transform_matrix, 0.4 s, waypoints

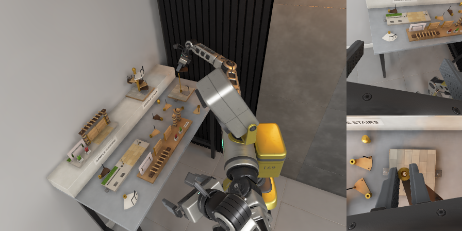R 354 -732 222, 49 -9 -87, -19 -98 0, 16. L 250 313 510, 59 -56 -58, -72 -70 -6, 110. Base. Camera 171 659 1153, 14 -70 -70, -99 -7 -12
right matrix: 0.853 -0.187 0.488 0.354 -0.162 -0.982 -0.093 -0.732 0.497 0.001 -0.868 0.222; gripper: 0.016
left matrix: 0.368 -0.716 0.594 0.250 -0.447 -0.696 -0.562 0.313 0.815 -0.059 -0.576 0.510; gripper: 0.110
base: 0.000 0.000 0.000

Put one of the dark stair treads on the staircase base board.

right matrix: 0.848 -0.187 0.497 0.354 -0.162 -0.982 -0.093 -0.732 0.505 -0.002 -0.863 0.103; gripper: 0.000
